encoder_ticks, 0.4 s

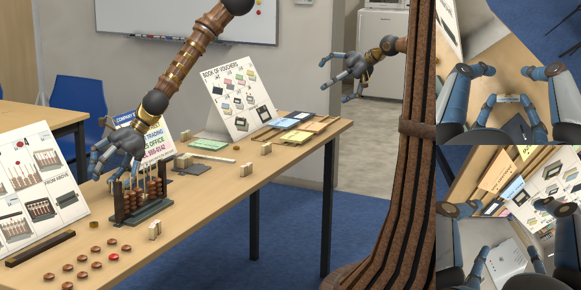R joints -13 -38 8 122 7 -30 -6, 481 -226 203, 80 11 -59, 57 14 81, 149, tips 0 -84 178, 84 0 179, 0 84 179, -84 0 179. L joints 25 60 129 43 -38 -9 70, 584 851 56, 26 56 -79, 88 21 43, 82, tips 0 50 178, 50 0 178, 1 -51 179, -51 1 179. Torso joints 611. Base. Camera -1060 2062 772, 66 -69 -29, -72 -69 -1
1898,1620,2136,3434,2122,1704,1984,149,0,-84,178,84,0,179,0,84,179,-84,0,179,2330,2731,3514,2543,1611,1945,2843,82,0,50,178,50,0,178,1,-51,179,-51,1,179,611,0,0,2048

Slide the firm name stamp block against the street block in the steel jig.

1898,1620,2136,3434,2122,1704,1984,149,0,-84,178,85,0,179,0,85,179,-84,0,179,2319,2736,3507,2564,1621,1933,2843,62,0,48,179,46,0,178,0,-45,178,-46,0,178,611,0,0,2048
